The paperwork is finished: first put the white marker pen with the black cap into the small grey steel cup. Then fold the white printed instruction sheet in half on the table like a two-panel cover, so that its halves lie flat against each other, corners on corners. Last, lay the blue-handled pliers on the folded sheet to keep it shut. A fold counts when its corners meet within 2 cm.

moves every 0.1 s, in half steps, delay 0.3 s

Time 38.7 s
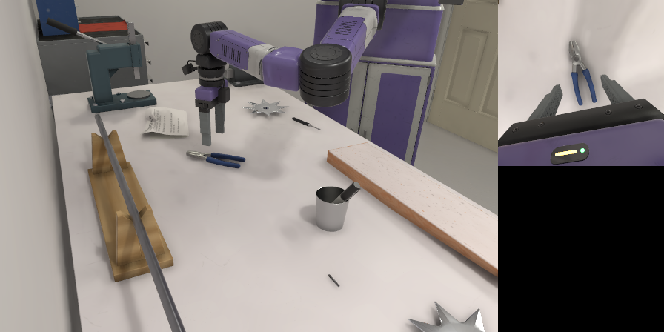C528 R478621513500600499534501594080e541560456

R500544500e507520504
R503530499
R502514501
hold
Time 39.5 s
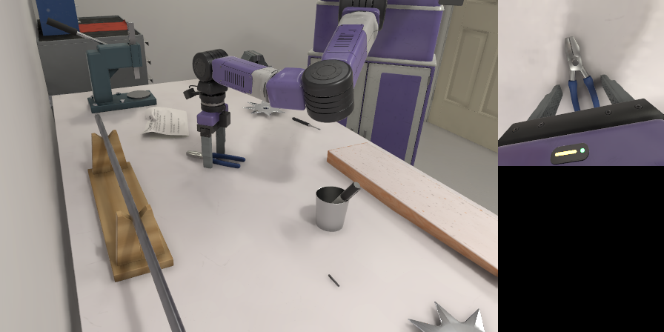C528 R478637512500600500533500594080e543568457

R502498501
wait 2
R502498501
hold
R500492500498500499530
R499460502
R494428511500498500500
R479430543500492500500
R462446577500486500500e420478532
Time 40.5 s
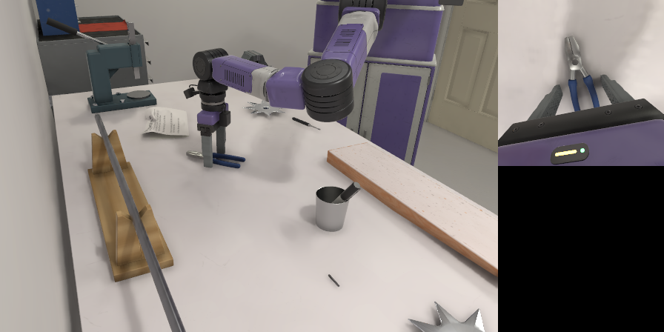C528 R478634513500600500533500594085e542566457

R453464595500482500500e404484549
R448476599500480500500e405496561
R449486602500478500500e407498569
R449490602500478500500
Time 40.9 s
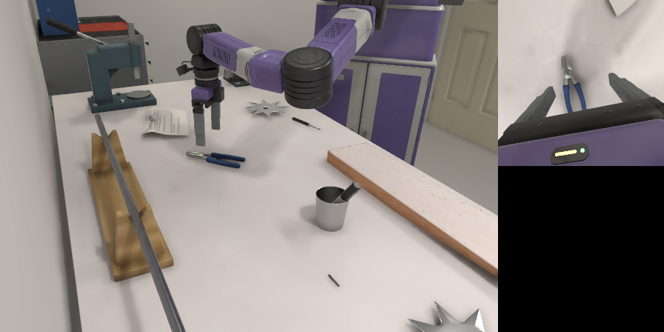C528 R472622524500600500526500597110e532562461

R449494602502478501500
R448498604502476501500
R449504602500476500500
R450510600501478503500e442500589
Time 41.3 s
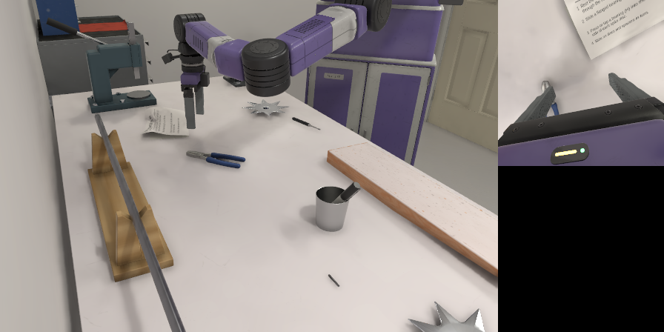C528 R459620549501600500507500600110e507561480

R453526595501478503500e453504586
R457536581501478503500e464514581
R475526548501486503500e481510549
R493508514
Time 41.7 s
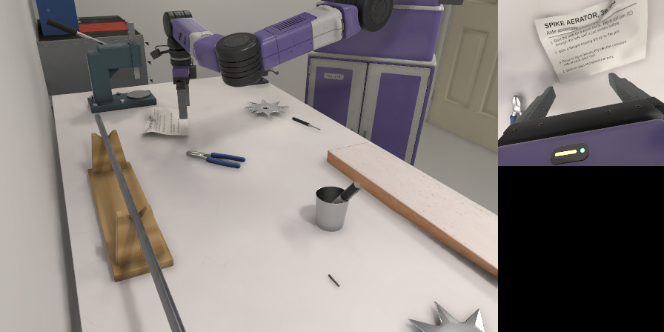C528 R449622569501600500491500600110e497561496

hold
hold
hold
hold
